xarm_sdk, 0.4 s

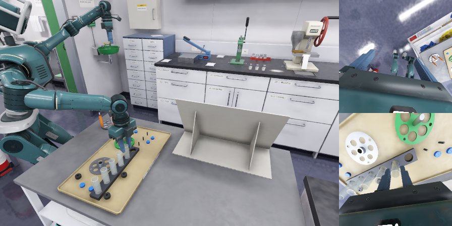R 446 -544 73, 0 0 -100, 84 55 0, 27. L 531 233 405, 0 0 -100, 0 -100 0, 110. Base. Camera 388 -1202 592, 33 81 -49, 92 -38 -2
right.set_servo_cartesian([445.8, -543.8, 73.3, 180.0, -0.2, 123.2])
right.set_gripper_position(208)
left.set_servo_cartesian([530.5, 233.0, 404.6, 180.0, 0.0, 0.1])
left.set_gripper_position(850)
base.move(0.0, 0.0, 0.0)

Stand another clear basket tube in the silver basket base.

right.set_servo_cartesian([445.8, -543.8, 81.3, 180.0, -0.2, 123.2])
right.set_gripper_position(149)
base.move(0.1, 0.1, 0.0)
